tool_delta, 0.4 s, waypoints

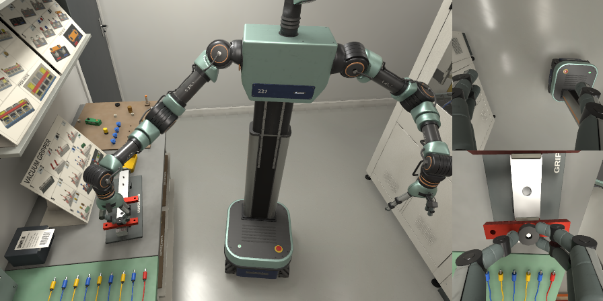R -396 948 670, 5 100 0, 97 -5 25, 21, tips 0 -20 145, 12 18 146, -12 18 146. L 699 908 695, 0 100 0, -100 0 7, 126, tips 0 75 145, 12 -74 147, -12 -74 147. Base. Camera 1046, 1 66 75, 100 -1 0

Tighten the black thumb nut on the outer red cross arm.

R503501500501495603485t500510497i500493498m500491497 L500500500 B500500500
